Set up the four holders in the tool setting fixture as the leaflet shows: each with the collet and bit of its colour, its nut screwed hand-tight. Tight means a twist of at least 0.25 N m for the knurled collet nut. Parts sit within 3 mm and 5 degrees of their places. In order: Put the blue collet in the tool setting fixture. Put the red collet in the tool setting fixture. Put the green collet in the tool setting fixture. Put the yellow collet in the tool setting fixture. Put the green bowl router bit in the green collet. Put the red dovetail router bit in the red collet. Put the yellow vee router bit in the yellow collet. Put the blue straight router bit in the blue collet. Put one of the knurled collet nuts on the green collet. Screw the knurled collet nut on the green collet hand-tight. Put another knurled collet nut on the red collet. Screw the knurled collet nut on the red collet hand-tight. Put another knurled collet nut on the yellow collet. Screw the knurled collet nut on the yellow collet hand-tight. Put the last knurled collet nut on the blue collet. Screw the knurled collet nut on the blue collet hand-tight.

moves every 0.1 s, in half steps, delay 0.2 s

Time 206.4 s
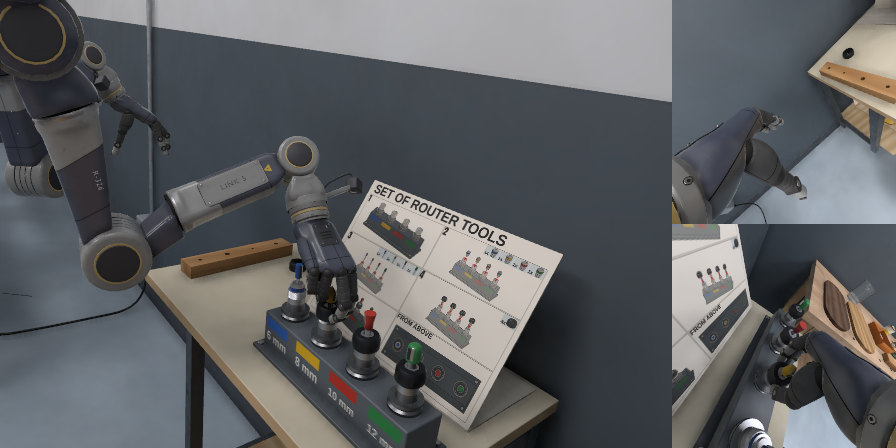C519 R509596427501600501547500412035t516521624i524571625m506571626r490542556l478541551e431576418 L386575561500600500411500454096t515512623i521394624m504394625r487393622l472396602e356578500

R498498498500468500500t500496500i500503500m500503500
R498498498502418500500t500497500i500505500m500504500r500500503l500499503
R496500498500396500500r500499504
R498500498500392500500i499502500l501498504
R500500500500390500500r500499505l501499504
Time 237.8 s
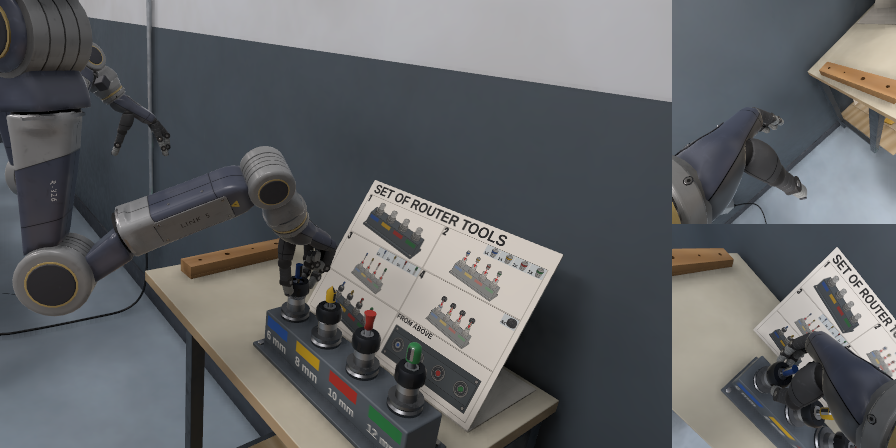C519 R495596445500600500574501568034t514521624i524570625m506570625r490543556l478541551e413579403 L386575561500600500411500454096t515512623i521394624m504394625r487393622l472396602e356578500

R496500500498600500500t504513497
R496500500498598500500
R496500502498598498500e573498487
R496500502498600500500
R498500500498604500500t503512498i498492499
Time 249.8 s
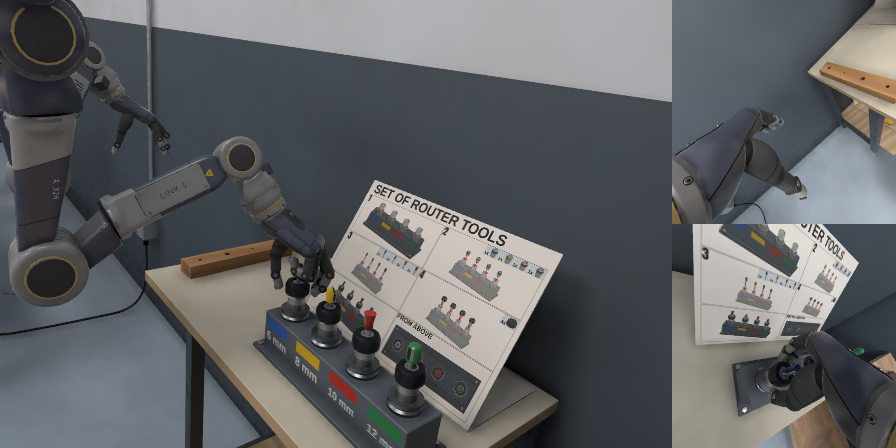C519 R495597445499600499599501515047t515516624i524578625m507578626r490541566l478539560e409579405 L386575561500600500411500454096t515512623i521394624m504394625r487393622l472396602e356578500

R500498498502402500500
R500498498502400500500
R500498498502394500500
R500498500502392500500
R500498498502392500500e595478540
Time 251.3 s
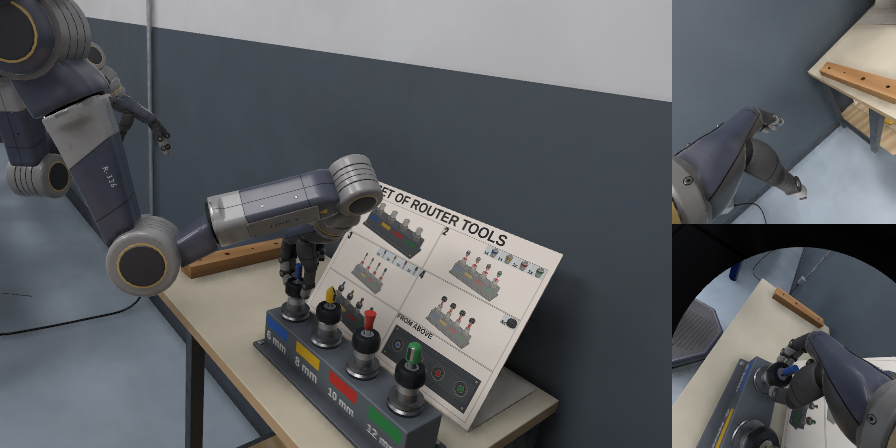C519 R495596445500600499448501585036t516520624i524571626m506571625r490541565l478539559e444572407 L386575561500600500411500454096t515512623i521394624m504394625r487393622l472396602e356578500

R498500498500502500500t500510498i499493499m500493498r500500497l501501497
R498500498500532500500t500512498m500492498
R498500498500576500500t500514497i499492498m500491497r500500497l500500498
R498500498500602500500t501514497r500500497l500500498
R498500498500610500500t502514497i499493498l500500498
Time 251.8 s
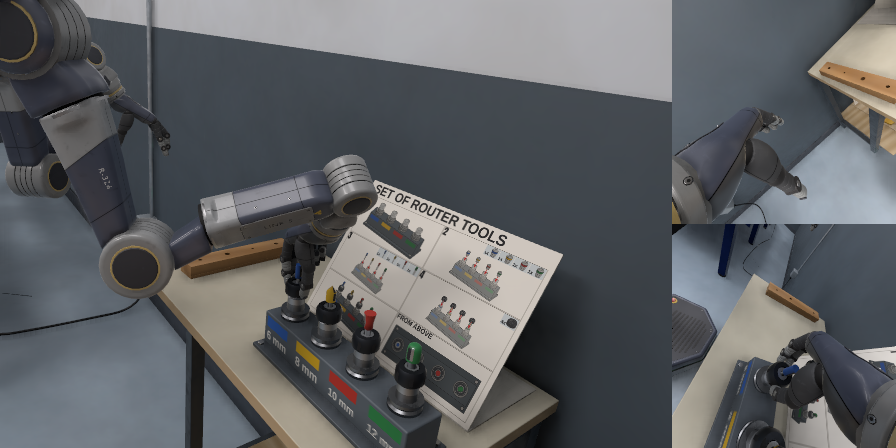C519 R495596445500600500464501593035t515521624i524570626m507571626r490541561l479540555e442573407 L386575561500600500411500454096t515512623i521394624m504394625r487393622l472396602e356578500

R498500498500610500500t503514497r500501497l500501498
R498500498500608498500l500501498
R498500498500608498500
R496500498500606500500t504514497r499501499l500501499
R496500498500602500500
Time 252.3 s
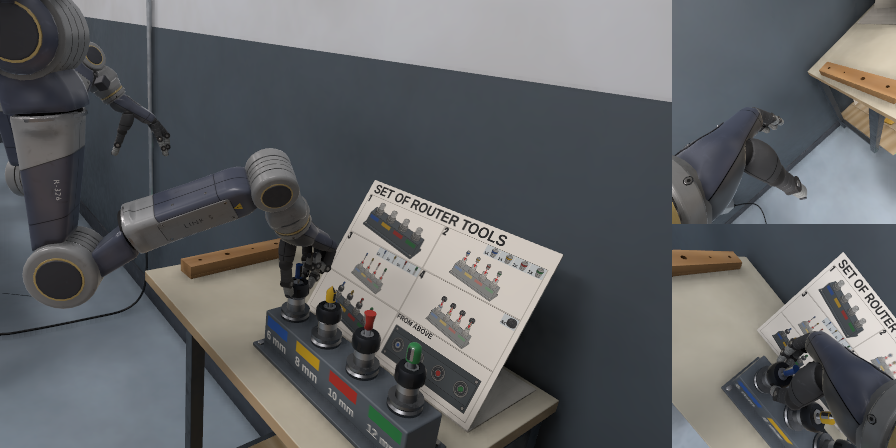C519 R495596445500600500569500572034t514521624i524570625m507571625r490541557l478541551e413579406 L386575561500600500411500454096t515512623i521394624m504394625r487393622l472396602e356578500

R496500500498600500500
R496500500498600500500
R496500500500602498500
R496500502500604498500
R498500502498606500500
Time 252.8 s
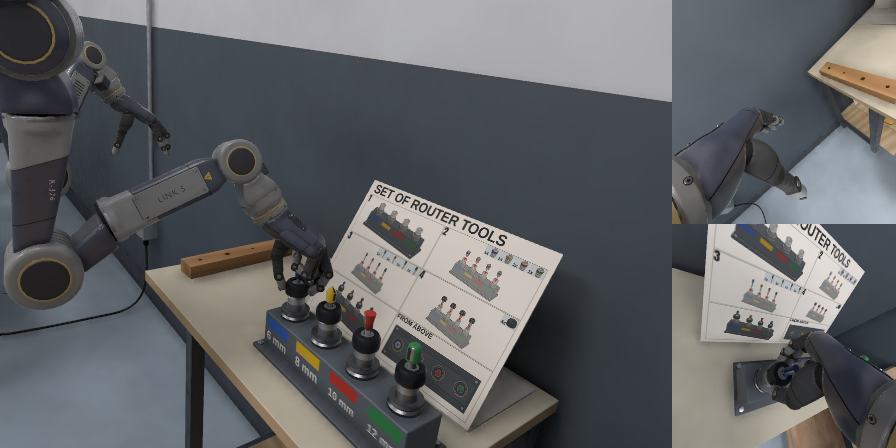C519 R495596444500600501599500485034t516521624i524571625m507571625r490542556l478542551e412579405 L386575561500600500411500454096t515512623i521394624m504394625r487393622l472396602e356578500

R498498502498596500500t501508499i499495499m499494498r500501500
R498498502498568500500t500502500i500499500m500499500r500501500
R498498502500544502500t500499500i500501500m500501500r500499500
R498498500500536502500t501498500i500503500m501503500r500499500
R500498500500534500500t501497500i500504500m500503500e511492537
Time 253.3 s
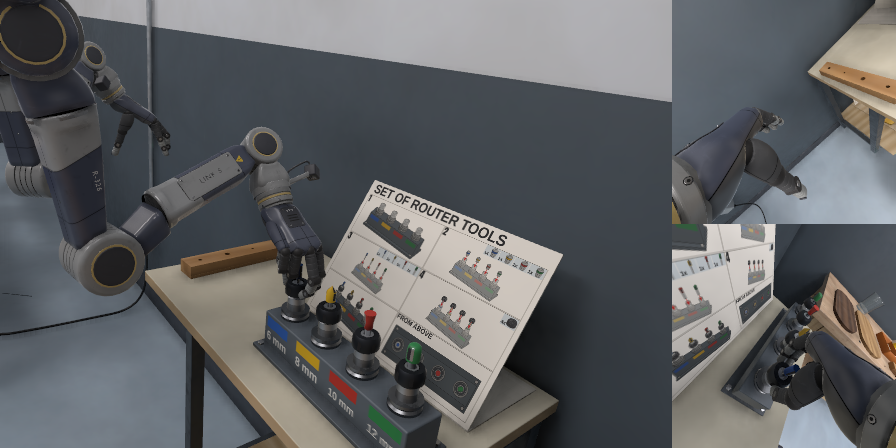C519 R495596445501600500563500422037t515520624i524571625m507572626r490542556l478542551e427577415 L386575561500600500411500454096t515512623i521394624m504394625r487393622l472396602e356578500

R500498500500532500500t501496500i500505500m500505500r500500501l500499501e490492557
R498498500500532500500t500497500r500498503e480490565
R496500498500522500500t500499500r500499506l501498505e485492549
Ri499501500r500499504l501499504
R498500496500470500500r500500503
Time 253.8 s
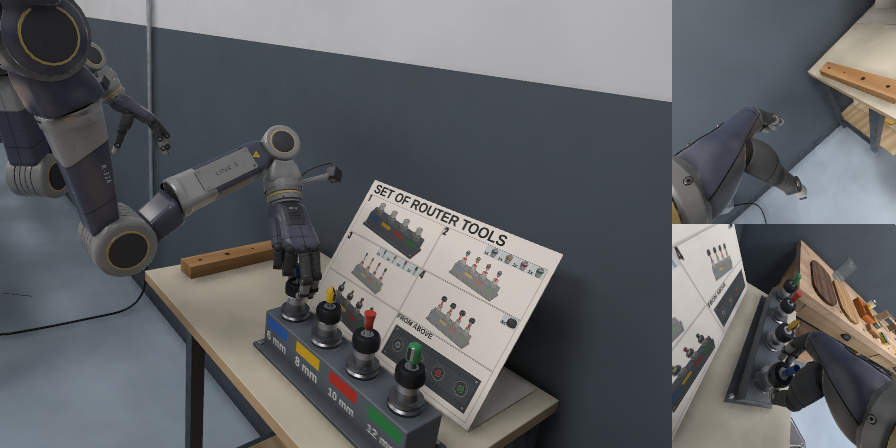C519 R495596445500600500539500408046t516516624i524577625m507578626r490540558l478541552e427575425 L386575561500600500411500454096t515512623i521394624m504394625r487393622l472396602e356578500

R500500496500424500500r500500502l500500502
R500500496500398500500r500500502
R498498498500390500500r500500502l500500502
R498498500500390500500r500500502
R498500500500392500500r500500502l500500502
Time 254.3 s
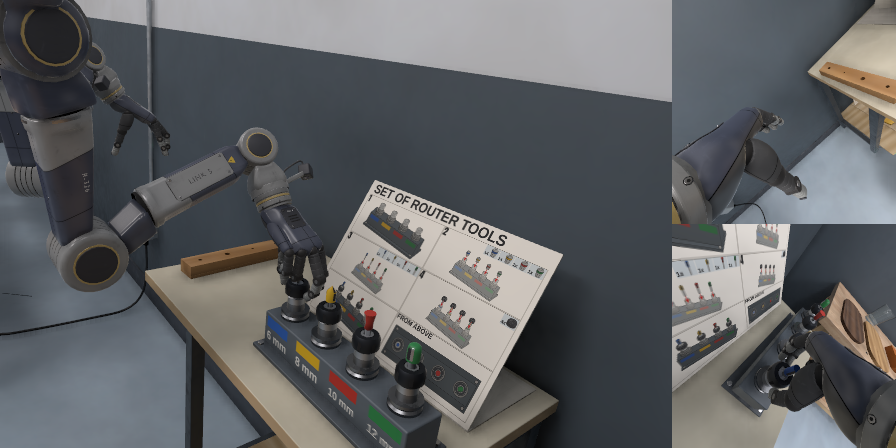C519 R495597445500600500588500452047t516516624i523578625m507578626r490540564l478540557e416579413 L386575561500600500411500454096t515512623i521394624m504394625r487393622l472396602e356578500

R498500500502394500500r500500502
R500498498502398500500
R500498498502400498500l501500501
R500498498502402500500
R500498498502400500500
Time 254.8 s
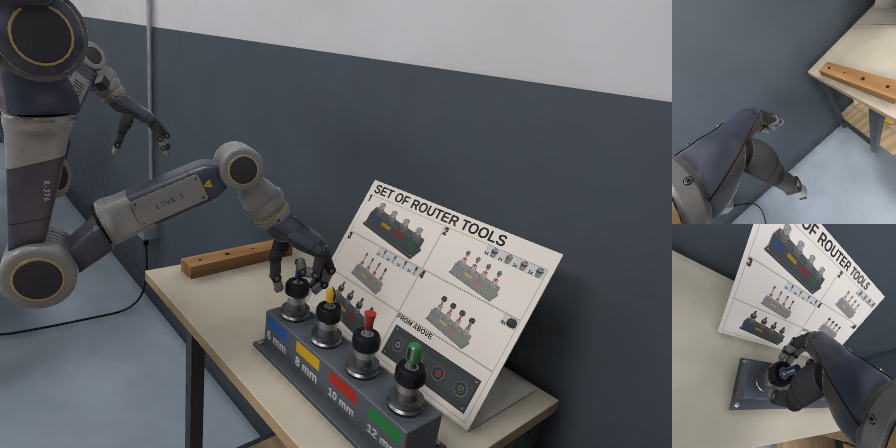C519 R495597445500600499588501547047t516516624i523578625m507578626r490540566l478539559e409580406 L386575561500600500411500454096t515512623i521394624m504394625r487393622l472396602e356578500

R500498500502396500500
R500500500502392500500
R500498498502390500500
R500496498500402500500t499505500i500495500m500494499
R498496498500430502500
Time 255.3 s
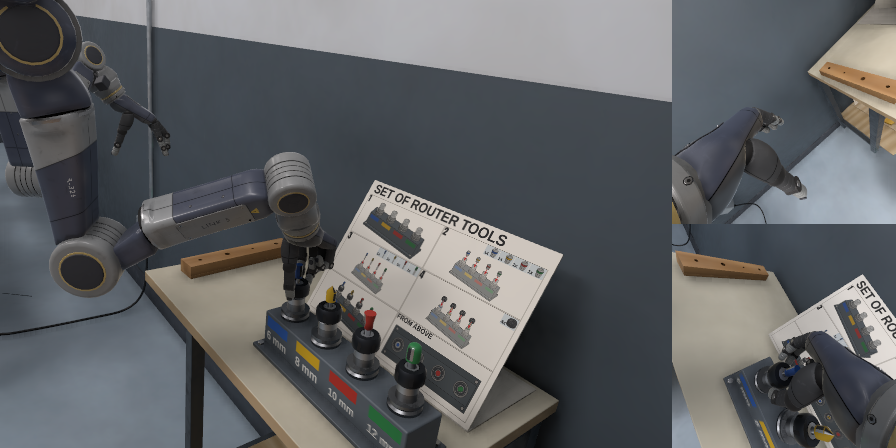C519 R495597445501600500509500600047t516516624i523578625m507578626r490540566l479539560e428577416 L386575561500600500411500454096t515512623i521394624m504394625r487393622l472396602e356578500

R498498498500454502500i500495500m500495500
R498498498500462500500t500499500i500495500m500496500e533490482
R500498500500464500500i500495500m500495500e535492454
R500500500500464500500i500498500m500498500e538490441
R498500496500472500500t500507499r500500499l500500499e529488454
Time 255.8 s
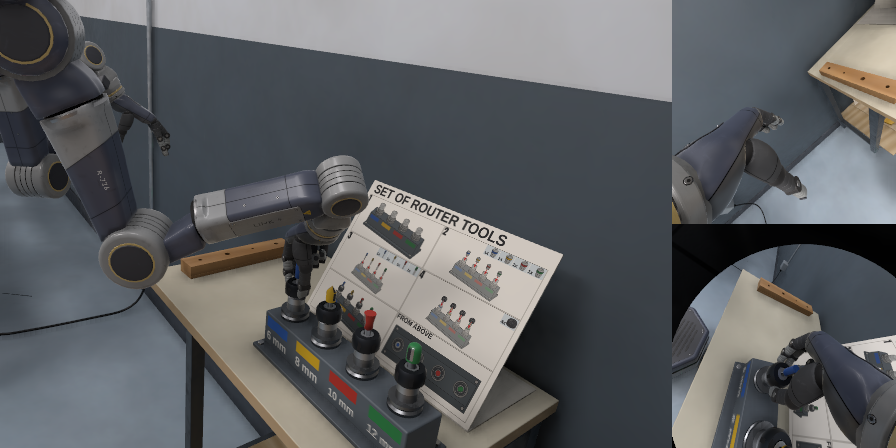C519 R495596445500600500460500592038t515518624i524571626m507571625r490540566l479539560e440574413 L386575561500600500411500454096t515512623i521394624m504394625r487393622l472396602e356578500

Rt500512499i500496499m499497499r500500497l500500497
R498500498500518500500t501515497i499493498m499494497
R496500498500564500500t501513498i499492498r500500497l501500497
R496500498500596500500t502509499m500494499r500500497
R498500498500606500500t502511498r500500497l501501498
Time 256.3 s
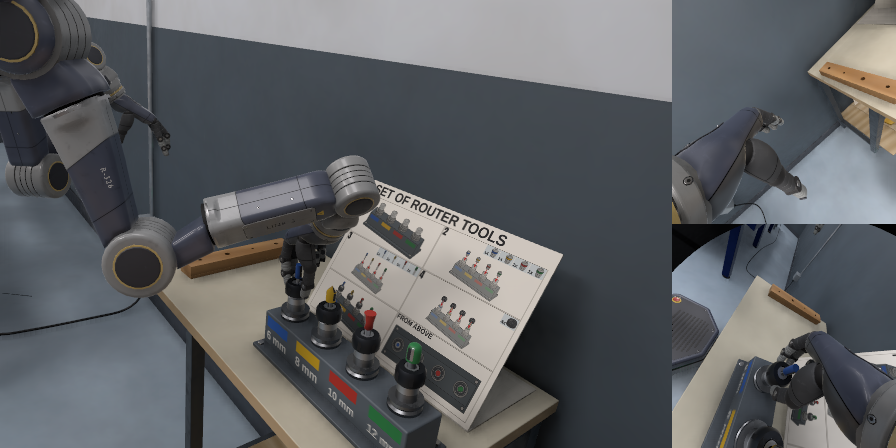C519 R495596445500600500468500595034t514521624i524571625m506570625r490540563l479540557e439574407 L386575561500600500411500454096t515512623i521394624m504394625r487393622l472396602e356578500

R498500498500610500500t503513498i499492499m500493499r500500497l500500498
R498500498500610500500t504515497i499491498m500492497r500500497l500500498
R498500498500608500500l500500498
R496502500500606500500r500501498l500501498
R496500500500604498500r500501498l500501498
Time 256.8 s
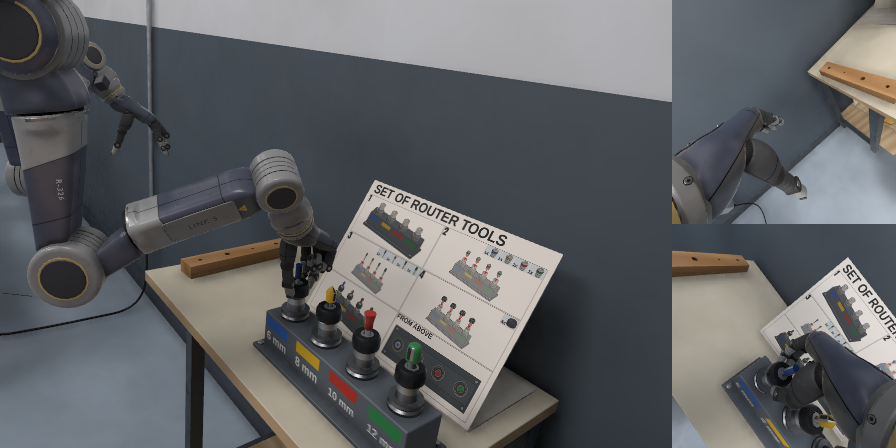C519 R495596445499600500564501577034t514521624i524570625m506570625r490540559l479540553e415579407 L386575561500600500411500454096t515512623i521394624m504394625r487393622l472396602e356578500

R496500500498602498500
R496500500500600500500
R496500500500602500500m500492498r499501499l500501499
R496500502498604498500
R498500502498606498500
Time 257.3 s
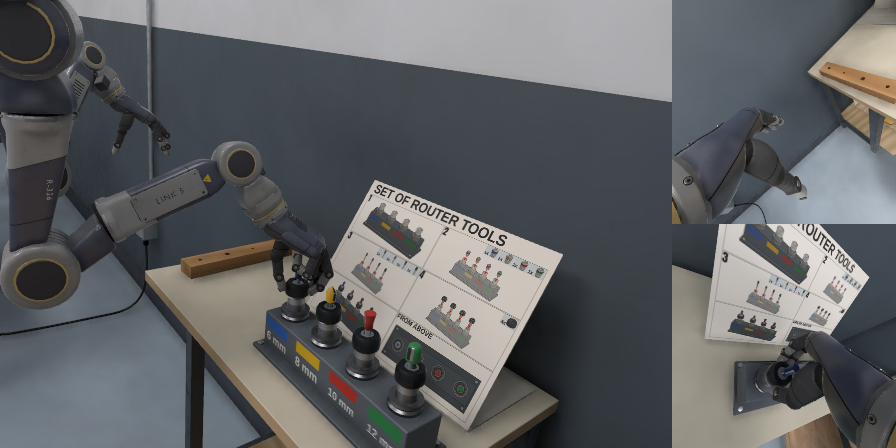C519 R495597444499600501600501491034t514521624i524571625m506570625r490541557l478541551e411579405 L386575561500600500411500454096t515512623i521394624m504394625r487393622l472396602e356578500

R498500502500604500500t503511498i499493499m500494498r500501500
R498498502500578500500t501504500i500498500m500498500
R498498502498550500500t500499500i500501500m500501500r500499500
R498500500498536500500t500498500i500502500m500502500r500499500
R500498500500534500500t501497500i500503500m500503500e518494529
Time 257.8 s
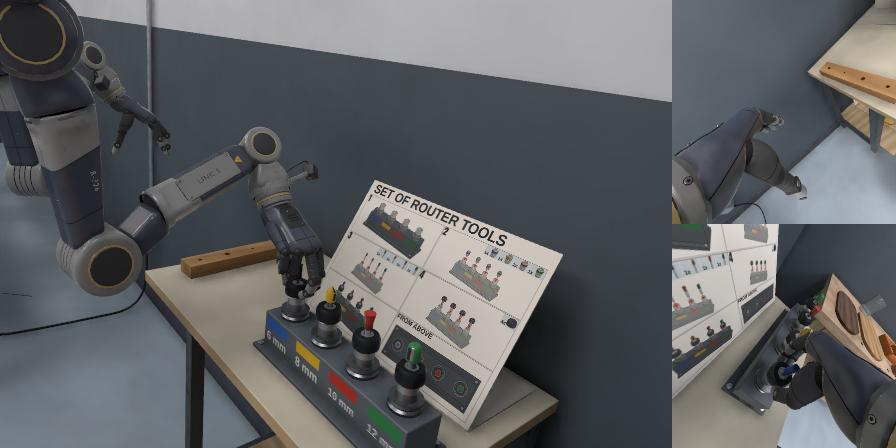C519 R495597445500600500564500423036t513520624i524572626m506571626r490542556l478542551e427577414 L386575561500600500411500454096t515512623i521394624m504394625r487393622l472396602e356578500

R500498500500532500500t501496500i500504500m500504500e499492550
R500498500500532500500t501496500i500504500m500505500r500499502l500500503e484490565
R496500500500526500500t501498500r500499506l500499503e484490555
R496500498500514502500r500499505l501498506
R498500496500484500500i500501500l500499503
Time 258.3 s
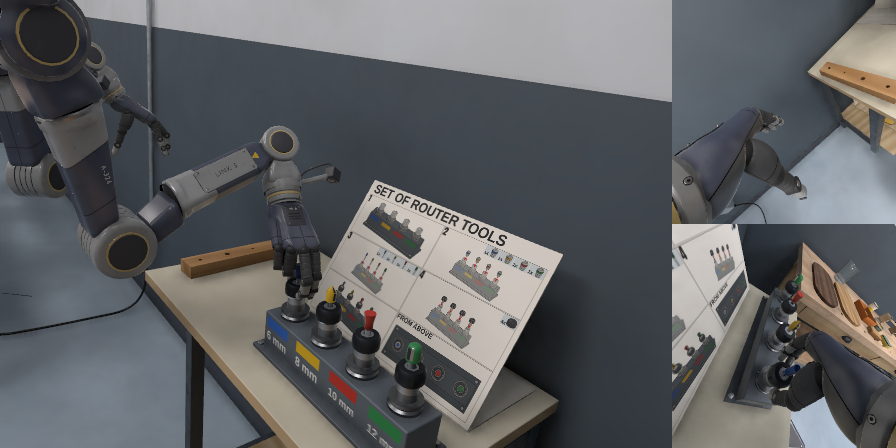C519 R495597445500600500539500408047t515515624i524577626m506578626r490540559l478542553e426575427 L386575561500600500411500454096t515512623i521394624m504394625r487393622l472396602e356578500

R500500496500436500500r500501504
R500500496500402500500l500500502
R498500498500392500500r500501503
R498500498500392500500r500500502
R498498500502390500500l500500501
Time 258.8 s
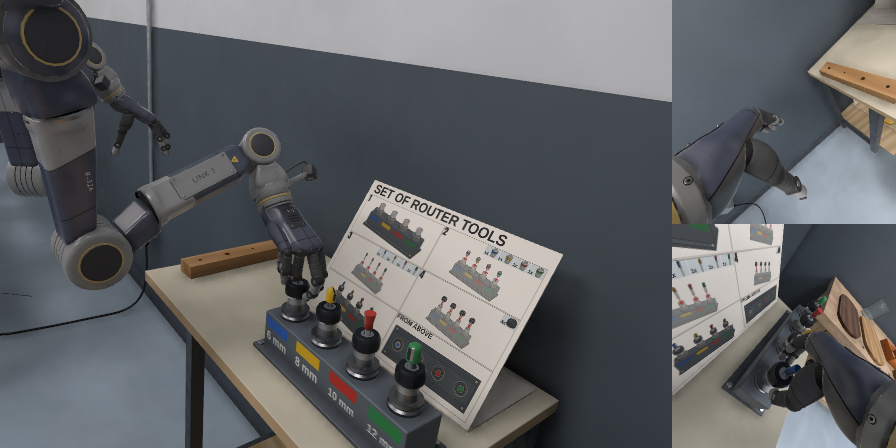C519 R495597445500600500585500447047t515515624i524578626m506578626r490540565l478540558e417579414 L386575561500600500411500454096t515512623i521394624m504394625r487393622l472396602e356578500

R498498500502394500500
R500498498502400498500
R500498498502404498500l501499501
R500498498502402500500
R500498500502400500500
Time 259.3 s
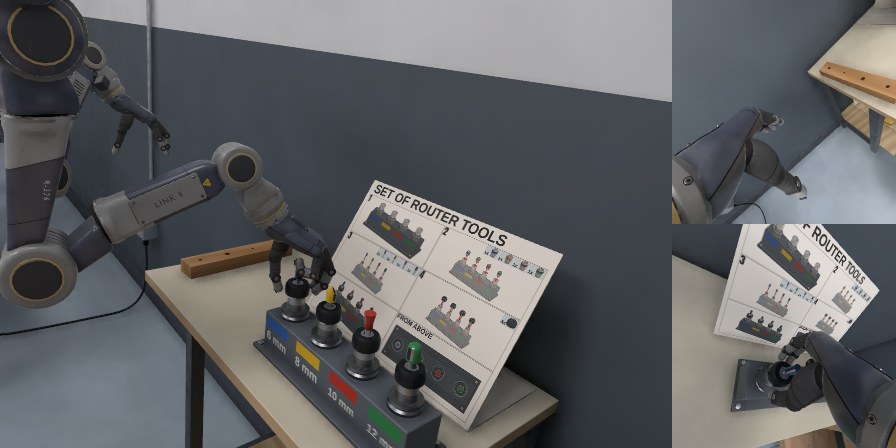C519 R495597445500600499591501540047t515515624i524578626m506578626r490540566l478540559e408579406 L386575561500600500411500454096t515512623i521394624m504394625r487393622l472396602e356578500

R500498500502398500500
R500500498502394500500t500503500i500496500m500496500
R500498498500392500500t500505500i500495500m500495500
R500498498500396500500t500505500i500494500m500495500
R500496498500432502500t500504500i500494500m500494500
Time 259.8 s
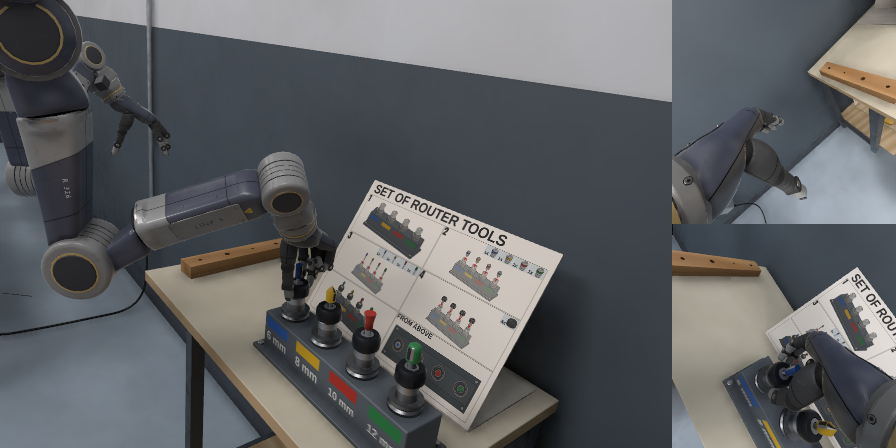C519 R495597445501600500517500599042t515518624i524575626m506575626r490540566l479539559e425578415 L386575561500600500411500454096t515512623i521394624m504394625r487393622l472396602e356578500

R498496498500474502500t500499500i500494500m500495500
Ri500499500m500494500
Rt500506499i499497499m500498499r500500499
R498500496500506500500t501513498i499495498m500497498r500500497l500500498
R498500498500542500500t501517497i499492498m500494497
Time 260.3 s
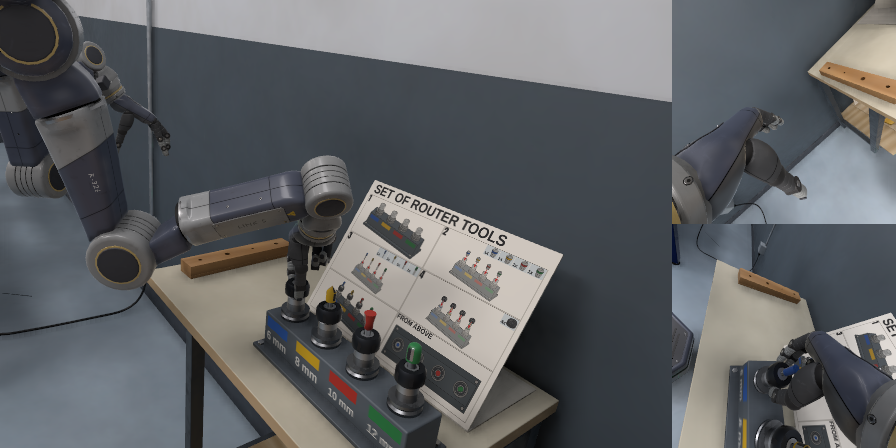C519 R495596445500600500486500599037t515518624i524571626m506570626r490540566l479539559e433576417 L386575561500600500411500454096t515512623i521394624m504394625r487393622l472396602e356578500

R498500498500584500500t501515497r500500497l501500497
R498500498500604500500m500493498r500500497
R498500498500608500500r500500497l501501498
R498500498500606500500t503514498r500500497l500500498
R498500498500602498500
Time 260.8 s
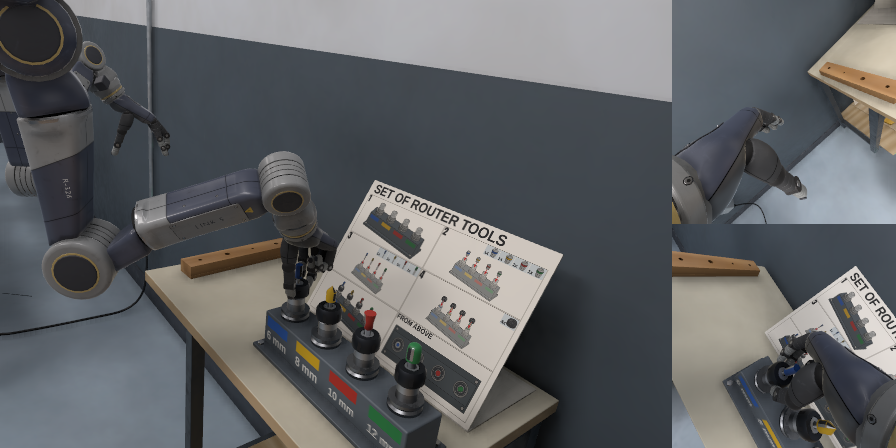C519 R495597445499600500556500583035t514521624i524570625m506571625r490540561l479540556e416579411 L386575561500600500411500454096t515512623i521394624m504394625r487393622l472396602e356578500

R498500500500598498500i499492498r500501497l500500498
R498500500500596500500
R498500500498598500500
R498500500498602500500t504514497m499492497r500501498l500501498
R498500500498608500500
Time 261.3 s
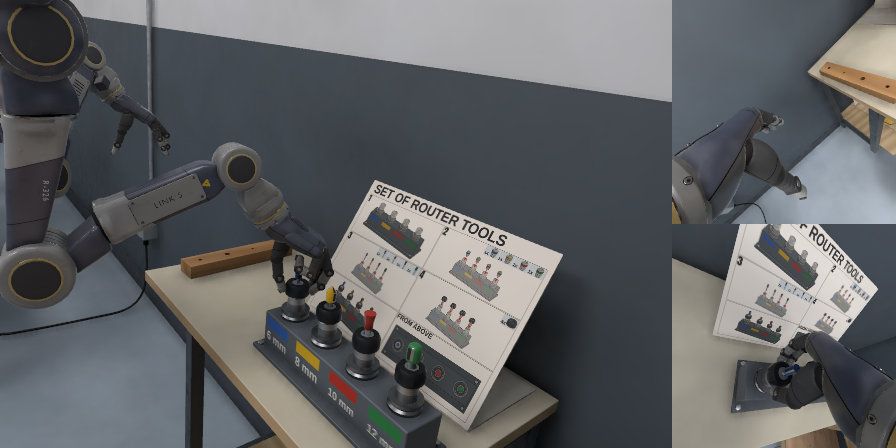C519 R495597445500600500600500504035t514521624i524570625m506571625r490541558l479540553e409580406 L386575561500600500411500454096t515512623i521394624m504394625r487393622l472396602e356578500

R498500500498610500500
R498500500498610500500t501508499i499495499m500496499
R498498500498610500500t500501500i500499500m501500500r500500501l500500501e554478589
R498498500498588500500t500499500i500501500m500502500
R498498502498546500500t500498500i500503500m500503500
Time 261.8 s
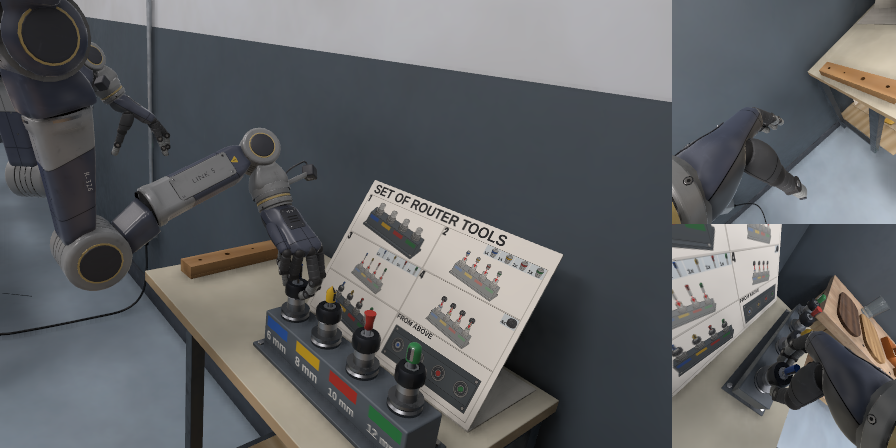C519 R495597444500600501555500417036t514519624i524570625m506571625r491541557l478541551e423577423 L386575561500600500411500454096t515512623i521394624m504394625r487393622l472396602e356578500

R496498498500494502500t500496500i500504500m500503500
R496500496500440502500t500496500i500506500m500504500r500499502l500499501
R498500496500406500500i500504500m500504500r500500503l501498503
R498498498500396500500m500502500r500499503l501498503
R498498500500394500500l501499505
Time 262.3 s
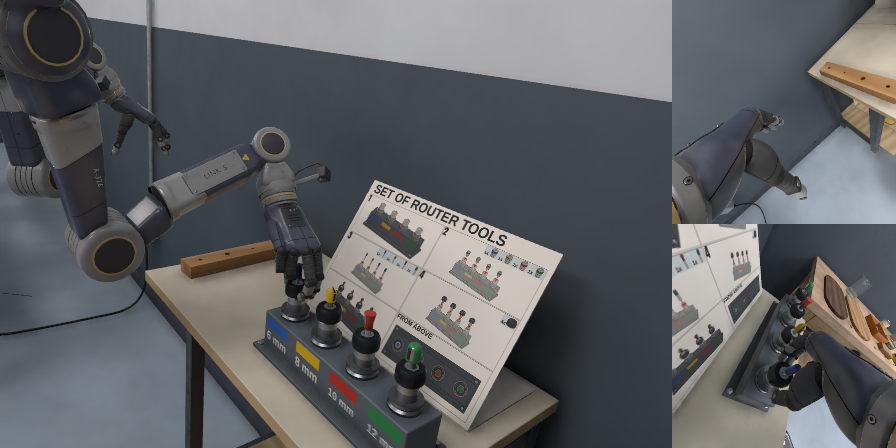C519 R495597445500600500564500423045t514516624i524576625m506577626r491541559l478540553e422577423 L386575561500600500411500454096t515512623i521394624m504394625r487393622l472396602e356578500

R500500500500394500500r499500502l500501503
R500500498502398500500r499500502l500501503
R500500498502402500500t500501500r500500502l500500502
R500498498502404500500r500500502
R500498498502404498500r500500502
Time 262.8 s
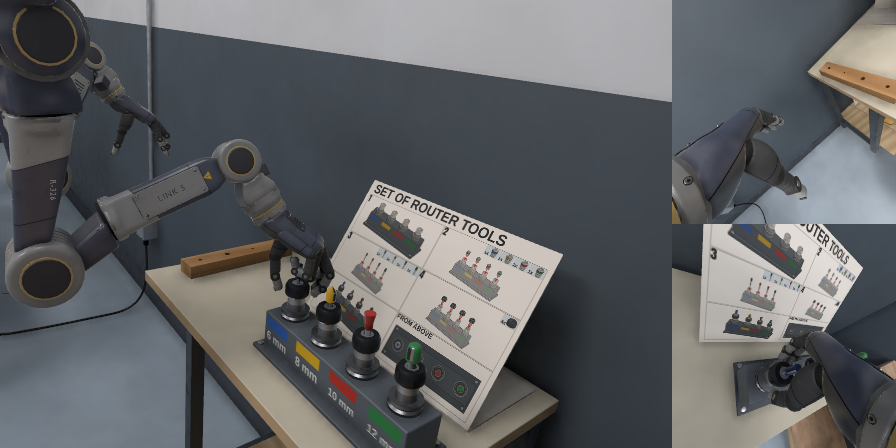C519 R495597445499600499598501519047t515515624i524577625m506578626r490540563l479539559e408579405 L386575561500600500411500454096t515512623i521394624m504394625r487393622l472396602e356578500

R500498500502404498500r500500502
R500500498500400500500r500500502
R500500498500396500500
R500498498502396500500
R500498498502400502500t500504500i500496500m500495500
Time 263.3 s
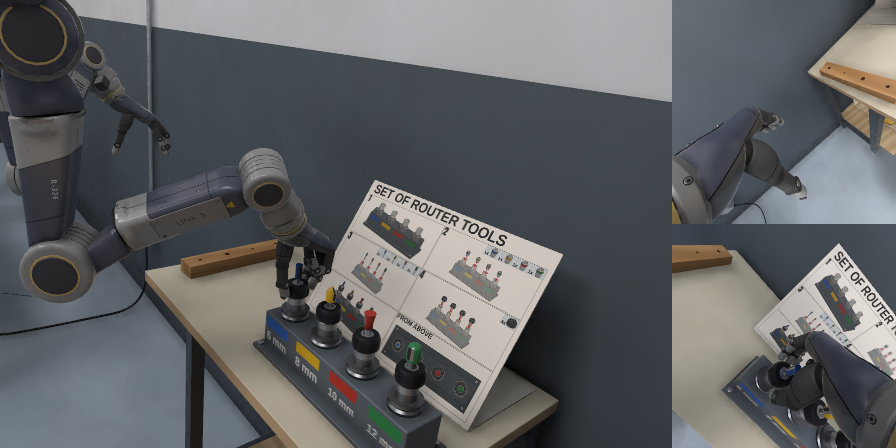C519 R495597445500600499543501590046t515516624i524577625m506578626r490540566l479539559e419579413 L386575561500600500411500454096t515512623i521394624m504394625r487393622l472396602e356578500

R500498498500422502500t500505500i500495500
R498498498500446500500t500505500i500495500m500495500
R498498498500460500500t500499500i500495500m500495500
R498496500500462500500i500495500m500495500e534488498
R498498500500462500500t500501500i499499500m500499500e536490469
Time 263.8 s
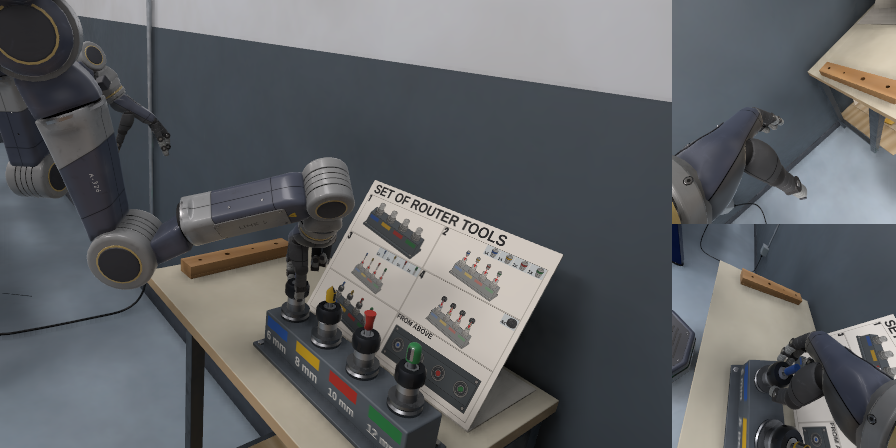C519 R495597445500600500477500597038t515519625i524572625m506572626r490540566l479539559e435575418 L386575561500600500411500454096t515512623i521394624m504394625r487393622l472396602e356578500

R498500496498472500500t501508499i499498499m500498499r500500499l500500499e527494460
Rt501514498i499496499m500496498r500500497l501500498
Rt501515497i499492498m500492497l501500497
Rt500513497r500500497
Rr500500497l501501497
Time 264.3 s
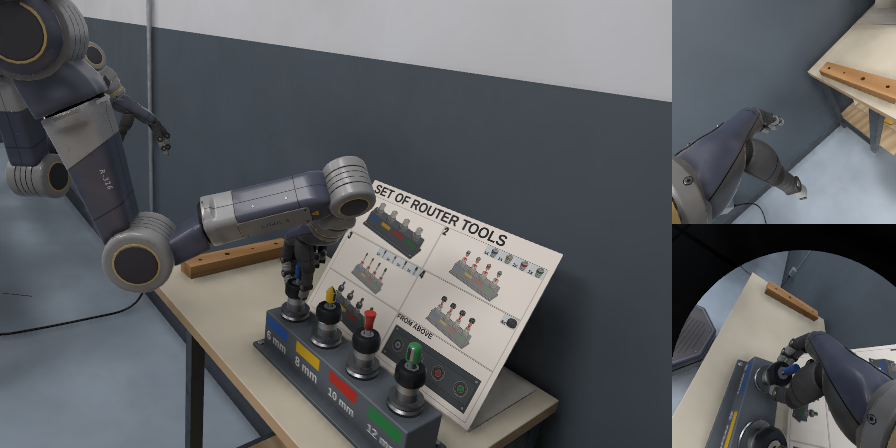C519 R495597445500600500458501591035t515521624i524571625m506571625r490540563l479539557e441573412 L386575561500600500411500454096t515512623i521394624m504394625r487393622l472396602e356578500

R498500498500528500500t501519496i499489498m500489497r500500497
R498500500500570500500t501521495m500489496r500500497l500500498
R498500498500594500500t502522495i499488498m500488496r500500497l500500498
R498500498500602500500l500500498
R498500498500604498500i498489497m500488496r500501498l500501498
R498500498500604498500t504522494
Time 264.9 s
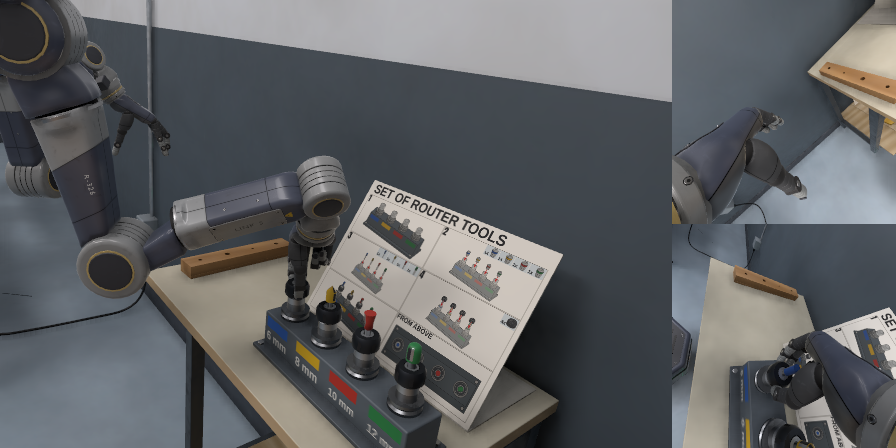C519 R495597445500600500510500599033t513521624i524570625m506570625r490540559l479540553e426578411 L386575561500600500411500454096t515512623i521394624m504394625r487393622l472396602e356578500

R498500498500602500500l500501499
R498500498500600500500t505522494r499501499l500501499
R498500498500598498500
R496500500500598498500
R496500500498600500500i498488497r500501499l500501500
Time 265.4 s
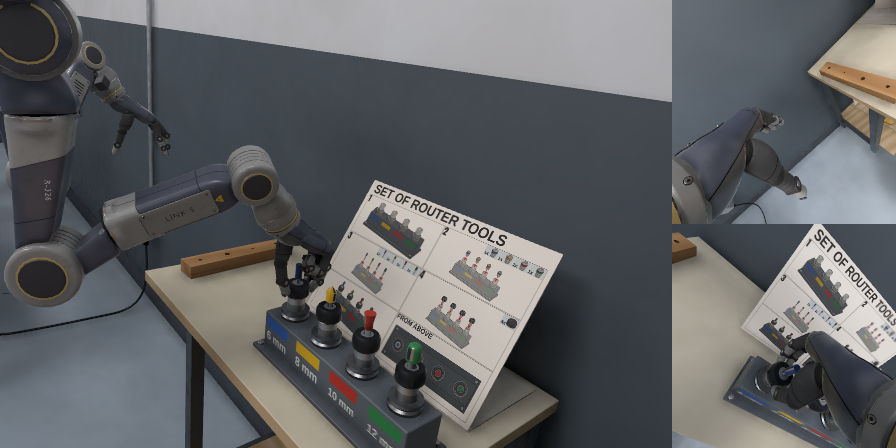C519 R495597445499600500587501549033t514522624i524570625m506570625r490541557l478541551e408579405 L386575561500600500411500454096t515512623i521394624m504394625r487393622l472396602e356578500

R498500500498602500500
R498500498498604500500
R498500498498604500500t510521495m499486495r500501500
R498498500500584498500t513521495
R498496502500544498500t517521495i497488497m499489496
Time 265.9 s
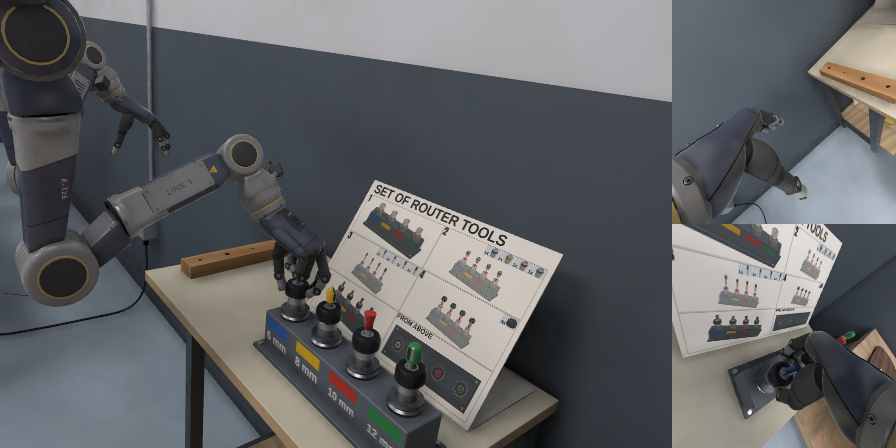C519 R495597444500600500590500457032t507523623i525570625m507570625r490542556l478542551e418579411 L386575561500600500411500454096t515512623i521394624m504394625r487393622l472396602e356578500

hold
Rt519520496i498488497m500492498
hold
R500500500500500500500t520520495i498486496m500494498
hold
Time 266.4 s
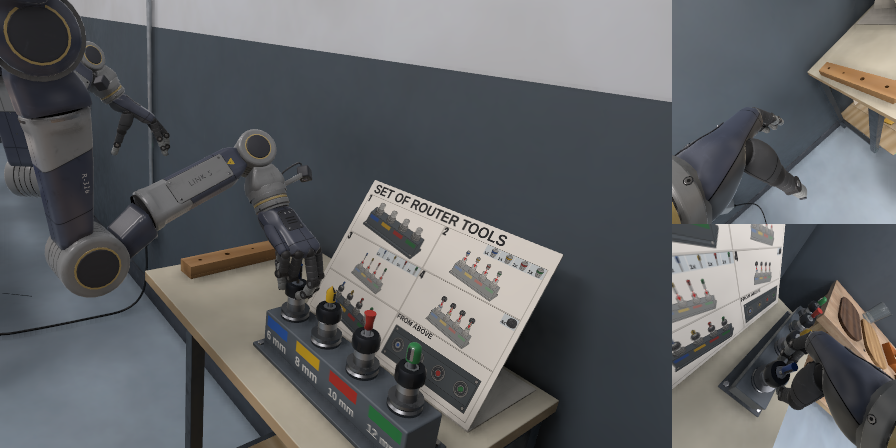C519 R494597443501600499574499433028t506525623i524570625m505566624r490543556l478542551e421579414 L386575561500600500411500454096t515512623i521394624m504394625r487393622l472396602e356578500

hold
R502500506
Rt514520495m500497499
Rt508509499i498493499m500499500
Rt500499500i499500500m500501500
Rt500498500i500502500m500502500
Rt501497500i500503500m500503500
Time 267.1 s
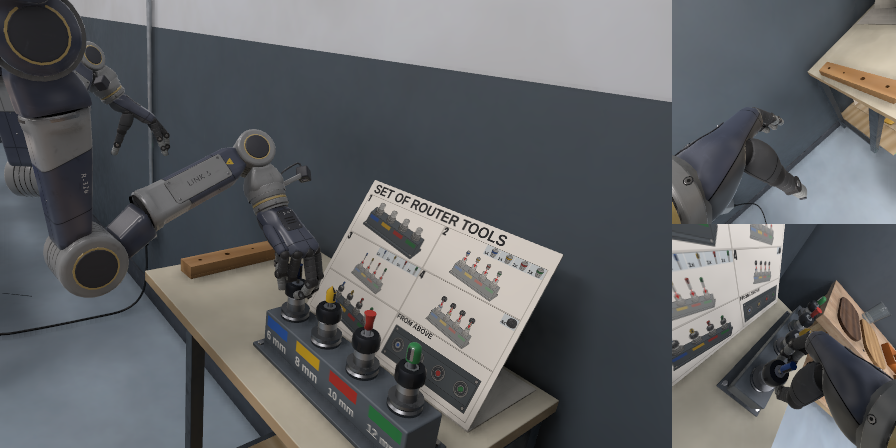C519 R494597443500600499574499433028t508525623i525571625m505564624r490543556l478542551e421579414 L386575561500600500411500454096t515512623i521394624m504394625r487393622l472396602e356578500

Rt502497500i501504500m500503500
Rt504492501i500508500m500511501r500499502l500499502
Rt507489501i499507500m501516501r500497504l500499503
Rt506491501i499505500r500497505l501498505
Rt504497500m501505500r500499506l501499503
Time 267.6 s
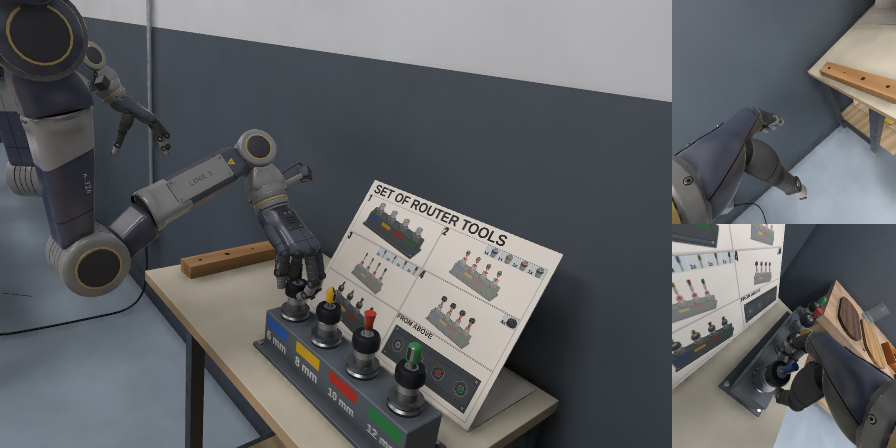C519 R495597444501600499574499433039t509519623i525576626m505571624r490543557l478542552e421579414 L386575561500600500411500454096t515512623i521394624m504394625r487393622l472396602e356578500

Rl500500502
Rr500501503l500500502
Rm500499500r500500502
Rr500500502
Rl500500501
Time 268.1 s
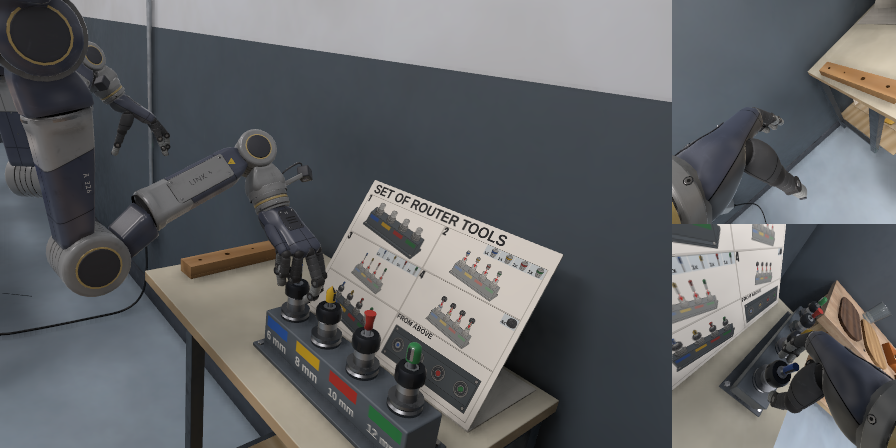C519 R495597444500600499574499433054t515512624i524581625m506582625r490540565l478540558e421579414 L386575561500600500411500454096t515512623i521394624m504394625r487393622l472396602e356578500

hold
hold
Rl501499501
R498500498
hold
R500500498502500500500
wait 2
R500498502500454502500t500501500i499499500
R502498506500408502500t501506500i499497500m500498500r500500499
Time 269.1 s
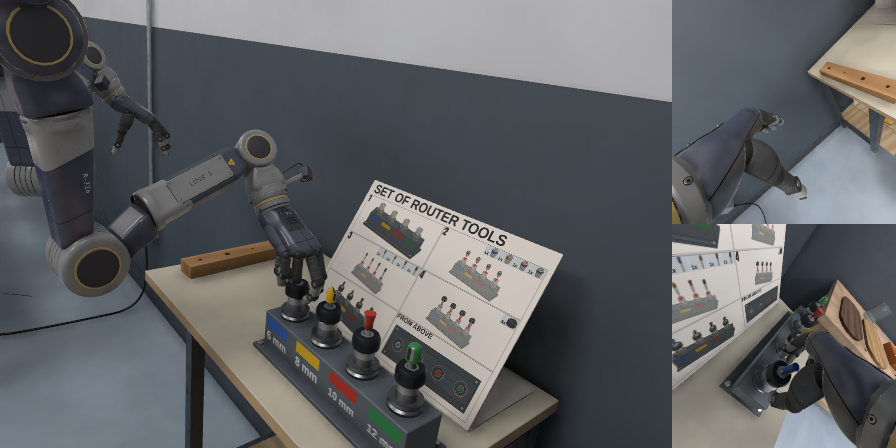C519 R495597444500600500574500433054t515512624i524581625m506581625r490540566l479539559e421579414 L386575561500600500411500454096t515512623i521394624m504394625r487393622l472396602e356578500

R500498502500394500500t500502500i500498500r500499500
R498498500502396498500t500505500i500497500m500498500r500500499
R498498500502398498500t500504500i500495500m500495500r500500501
R500498498502400498500i500495500r500501500
R502498498502430498500t500503500i500495500m500496500
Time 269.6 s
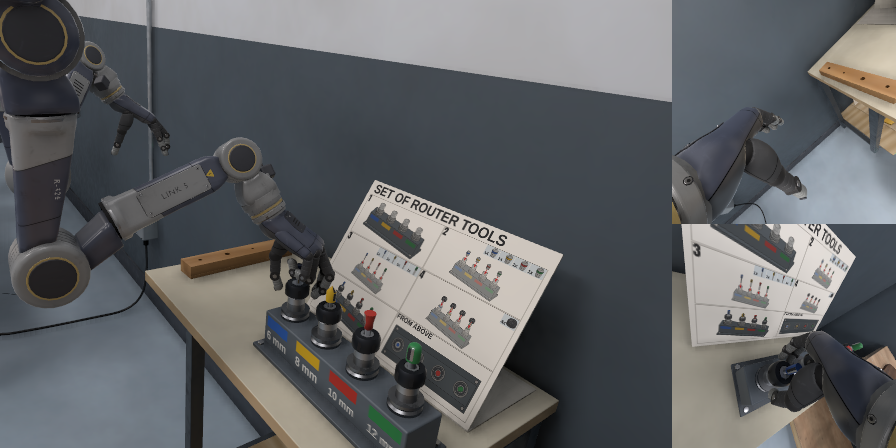C519 R495597445499600500600501510047t515517624i524578626m506579625r490540566l479539559e408579405 L386575561500600500411500454096t515512623i521394624m504394625r487393622l472396602e356578500

R502496498502472498500t500503500i500495500m500496500
Rt500503500i500495500m500496500
R498498498500500500500t500499500i500499500m500496500r500499500
Rm500496500
Rt500507499i499494499m500498499r500500499
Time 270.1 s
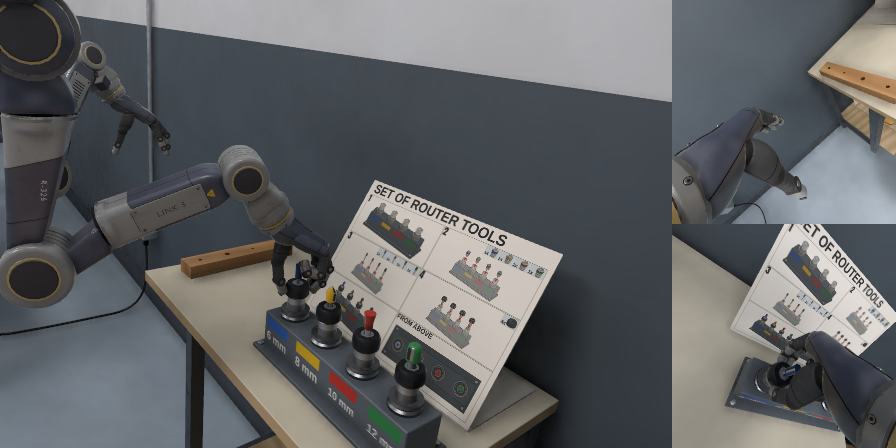C519 R495597445500600500588500548037t515519624i524572626m506572625r490541566l479539559e408579406 L386575561500600500411500454096t515512623i521394624m504394625r487393622l472396602e356578500

R498500498t501517497i499490498m500494498r500500497l500500498
Rt501517497i499490498m500493498
Rt501516497i499490498r500500497l501500497
Rm500492498r500500497
R498500498500502500500r500500497l501501498
R498500498500528500500r500500497l500500498
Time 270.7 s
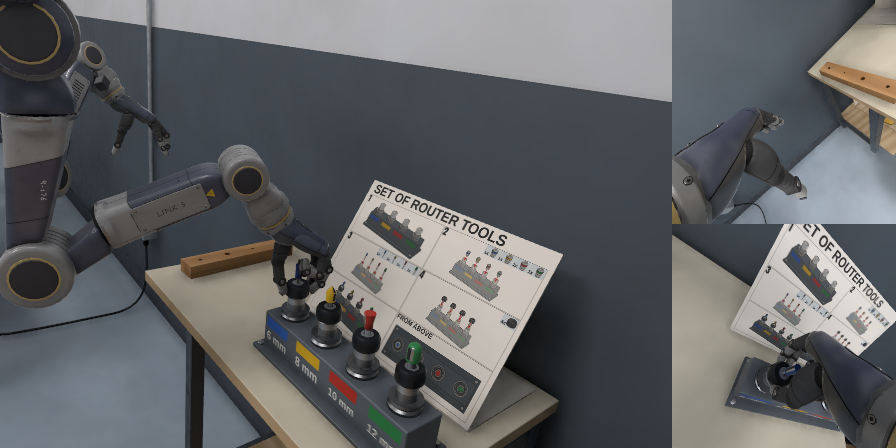C519 R495597445500600500588500548034t515521624i524571626m506571625r490540562l479539556e408579406 L386575561500600500411500454096t515512623i521394624m504394625r487393622l472396602e356578500

R498500498500564500500
R498500498500586500500t504518496i498489497r500501497l500500498
R498500498500590500500t508520496i498488497m499490497l500501498
R498498498500566498500t512522495i498487497m499488496l500501498
R498498500t516521495r499501498
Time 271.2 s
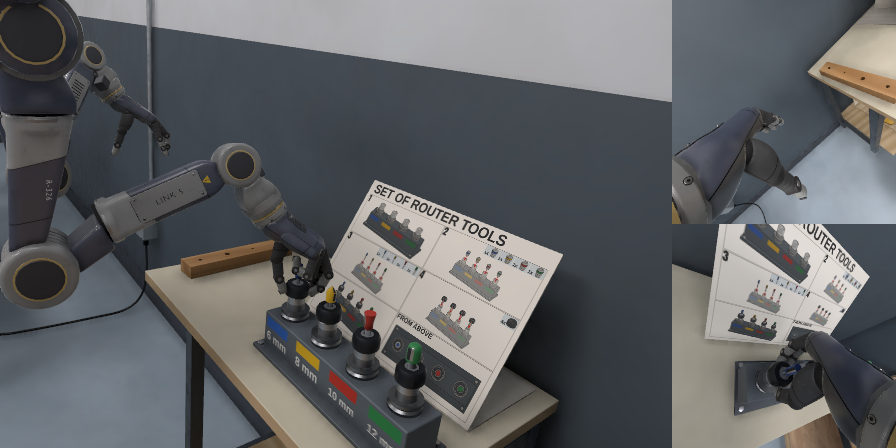C519 R495597444500600500600500493032t506523623i525570626m506571625r491541558l479540553e410580406 L386575561500600500411500454096t515512623i521394624m504394625r487393622l472396602e356578500

R498498502500506500500t518521495i496486496m500491497l500501499
Rr500501499l500501499
R498498500500500500500t518522494r500502499l500501499
hold
Rt518522494i498485496m499493497
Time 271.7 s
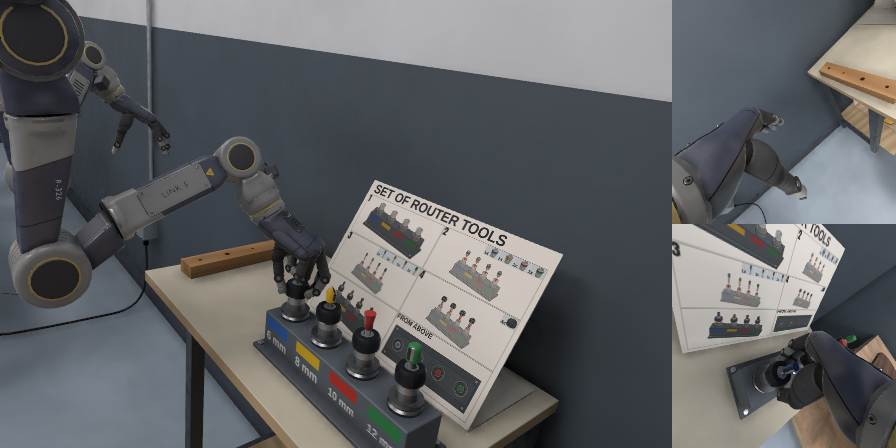C519 R495597443501600500598499481030t508523623i524570626m507568624r490542556l478541551e411580406 L386575561500600500411500454096t515512623i521394624m504394625r487393622l472396602e356578500

hold
hold
R499500508t509511498i498492498m500498499
R499498510t499500500i499500500m501501501
R499498512t499499500i499501500m501503501
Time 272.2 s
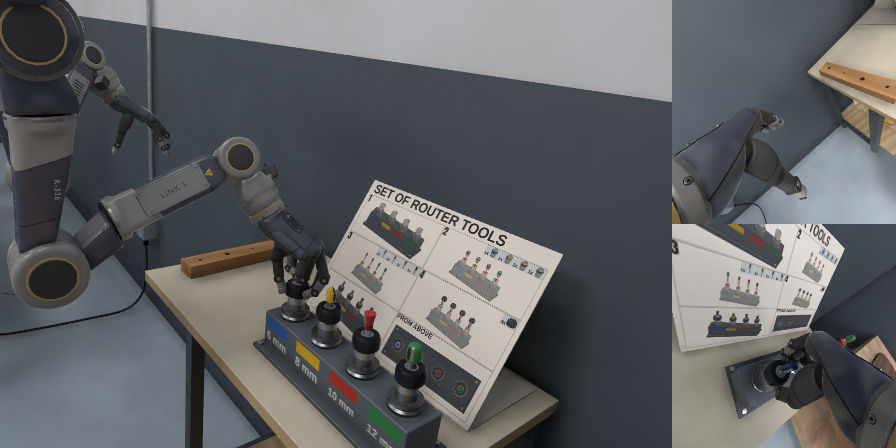C519 R495597443501600499598499481030t510523624i525571626m506567623r490543556l478542551e411580406 L386575561500600500411500454096t515512623i521394624m504394625r487393622l472396602e356578500

Rt501497500i500503500m501503500
Rt502497500i500504500m500503500
Rt503493500i500507500m500507500r500499502l500499501
Rt505491500i499508499m500511500r500497503l501497503
Rt505494501i499505500r500499505l501498505
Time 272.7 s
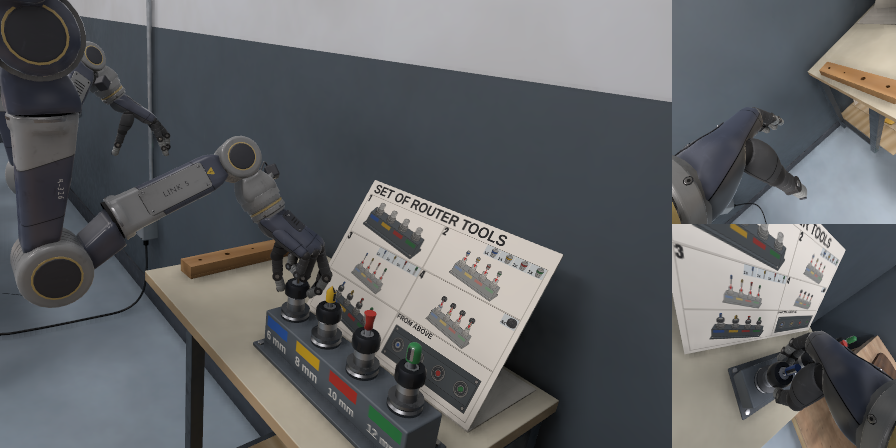C519 R495597445501600500598499481039t509519624i525575626m506572625r490543556l478542551e412580406 L386575561500600500411500454096t515512623i521394624m504394625r487393622l472396602e356578500

Rm500504501r500499504
Rt502500500l500500502
Rr500500502l500500502
Rt501500500r500500502
Rr500500502
Rr500500502l500500502
Rr500500502
